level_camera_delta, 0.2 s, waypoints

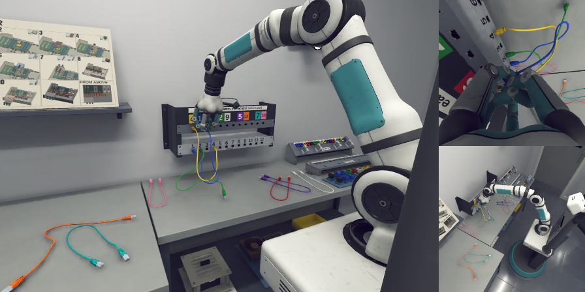R -49 186 907, -16 95 26, -79 4 -62, 5, tips 0 -4 140, -14 5 115, 5 10 139, -8 15 142, 20 7 90. Base. Camera 1308, 0 27 96, 100 -2 0

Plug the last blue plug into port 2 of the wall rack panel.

R498503505500500500495t500514488i495502492m498493495r503488494l500499503 B500500500
